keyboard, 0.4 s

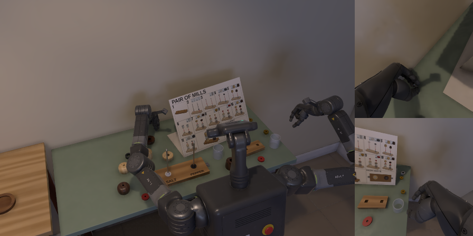R 535 989 1175, -39 92 -2, -6 0 100, 16, tips 15 25 124, 15 69 125, 6 44 74, -10 40 66, -21 39 59. L -139 1142 1329, 15 99 -1, -3 0 -100, 4, tips 15 -36 124, 24 -53 125, 6 -56 125, -10 -41 59, -21 -40 54. Base. Camera 1164, -1 63 78, 100 2 0

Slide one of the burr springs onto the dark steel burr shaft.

R> x1 L> d4 r53 s45 q2 l3 x4
